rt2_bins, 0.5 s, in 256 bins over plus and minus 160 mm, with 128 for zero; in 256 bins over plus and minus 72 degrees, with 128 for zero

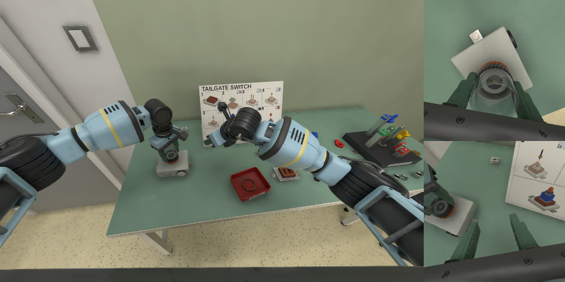R 588 -5 160, 51 42 -75, 64 -77 0, 50. L 570 171 89, -1 0 -100, -81 59 1, 58. Base. Camera 172 0 563, 71 0 -71, -1 -100 0

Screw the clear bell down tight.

0 128 128 128 128 128 128 139 128 128 128 127 128 100 145 128 128 128
